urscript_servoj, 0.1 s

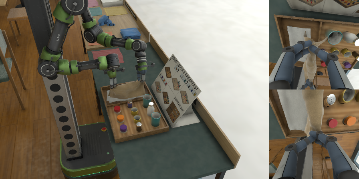R joints -2 -35 126 39 -91 89, 232 -149 164, 0 -2 -100, 6 -100 2, 0, tips 0 -5 141, 12 -4 145, -12 8 143. L joints -41 11 84 29 -69 130, 425 -147 164, 0 1 -100, 5 -100 -1, 0, tips 0 -5 142, 12 -15 146, -12 -17 144. Torso joints 811. Base. Camera 105 -1379 1135, 17 76 -63, 98 -22 -1
servoj([-0.0379, -0.6193, 2.1912, 0.6815, -1.5830, 1.5579]) # right
rq_move(255) # right
set_thumb([0.000, -0.005, 0.141]) # right
set_index([0.012, -0.004, 0.145]) # right
set_middle([-0.012, 0.008, 0.143]) # right
servoj([-0.7202, 0.1942, 1.4736, 0.5100, -1.1981, 2.2719]) # left
rq_move(255) # left
set_thumb([0.000, -0.005, 0.142]) # left
set_index([0.012, -0.015, 0.146]) # left
set_middle([-0.012, -0.017, 0.144]) # left
set_torso([0.811])
set_base([0.000, 0.000, 0.0000])

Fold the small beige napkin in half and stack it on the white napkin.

servoj([0.0644, -0.6165, 2.1829, 0.6770, -1.6430, 1.4760]) # right
set_thumb([0.000, 0.007, 0.135]) # right
set_index([0.012, -0.017, 0.137]) # right
set_middle([-0.012, 0.002, 0.140]) # right
servoj([-0.7457, 0.2251, 1.4247, 0.5026, -1.1690, 2.2856]) # left
set_thumb([0.000, -0.019, 0.132]) # left
set_index([0.012, 0.003, 0.139]) # left
set_middle([-0.012, -0.008, 0.141]) # left
set_base([0.000, 0.000, 0.0003])
